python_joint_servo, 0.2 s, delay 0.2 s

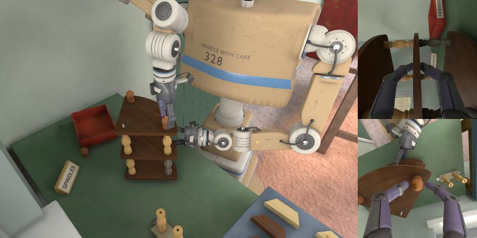R joints 128 7 -111 98 -68 34 132, 368 -103 293, 0 0 -100, 66 75 0, 37, tips 0 -27 146, 0 27 147. L joints 24 8 -85 85 15 4 25, 305 -178 137, 37 -93 1, 1 -1 -100, 6, tips 0 11 145, 0 -11 146. Torso joints 512. Base. Camera 869 202 802, -67 -35 -66, -46 89 0
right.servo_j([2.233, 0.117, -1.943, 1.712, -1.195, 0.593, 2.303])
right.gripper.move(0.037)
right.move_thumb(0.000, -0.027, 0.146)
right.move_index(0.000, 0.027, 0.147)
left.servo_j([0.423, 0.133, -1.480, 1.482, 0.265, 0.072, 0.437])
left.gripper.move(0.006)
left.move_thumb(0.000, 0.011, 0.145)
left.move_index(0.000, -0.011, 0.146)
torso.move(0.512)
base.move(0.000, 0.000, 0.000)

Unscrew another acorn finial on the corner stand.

right.servo_j([2.228, 0.119, -1.942, 1.717, -1.192, 0.585, 2.307])
right.gripper.move(0.028)
right.move_thumb(0.000, -0.023, 0.146)
right.move_index(0.000, 0.022, 0.147)
left.gripper.move(0.000)
left.move_thumb(0.000, -0.010, 0.134)
left.move_index(0.000, 0.022, 0.126)
